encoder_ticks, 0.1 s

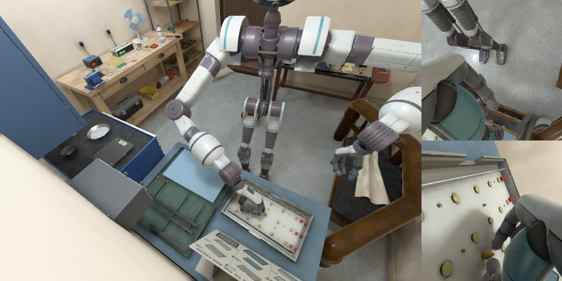R joints 64 28 -88 89 58 -29 -38, 669 101 20, 48 8 -87, -7 100 5, 6, tips 24 39 133, 26 77 135, 9 54 93. L joints 67 88 -75 124 91 -76 -107, 417 461 204, 39 24 -89, 67 58 45, 25, tips 22 -36 153, 30 -81 154, 6 -81 155. Torso joints 565. Base. Camera 1038 142 992, -59 -33 -74, -38 92 -10
2782,2361,1052,3060,2708,1718,1621,6,24,39,133,26,77,135,9,54,93,2813,3047,1189,3456,3083,1180,831,25,22,-36,153,30,-81,154,6,-81,155,565,0,0,2048

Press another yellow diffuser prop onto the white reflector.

2783,2385,1069,3096,2687,1707,1646,6,24,39,133,26,77,135,9,54,93,2813,3048,1189,3458,3082,1179,832,25,22,-35,153,29,-81,154,6,-81,155,565,0,0,2048
